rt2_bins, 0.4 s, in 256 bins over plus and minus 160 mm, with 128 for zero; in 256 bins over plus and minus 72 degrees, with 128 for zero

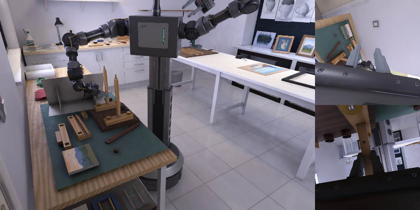R 334 -293 153, -62 60 -50, -70 -71 0, 19. L 551 281 718, 60 -62 -50, 1 -63 78, 34. Base. Camera 1577 409 736, -87 -22 -43, -25 97 1

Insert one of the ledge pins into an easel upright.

0 128 127 129 128 128 128 176 128 128 128 128 128 128 177 128 128 128
